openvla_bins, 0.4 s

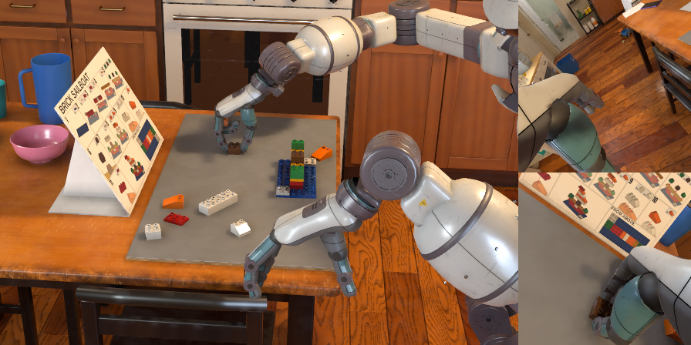R -67 -74 2214, -1 89 45, -100 -3 2, 13, tips 22 33 153, 24 79 154, 9 54 90. L 67 173 1294, -1 89 45, 100 4 -5, 119, tips 21 13 152, 30 -130 154, 6 -130 154. Base. Camera 969, 1 -89 -45

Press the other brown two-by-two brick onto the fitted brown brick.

134 111 113 128 128 128 1 128 129 128 128 127 128 128 128 123 128 128 128 128 128 128 255 128 128 128 128 128 128 128 128 128 128 128 128
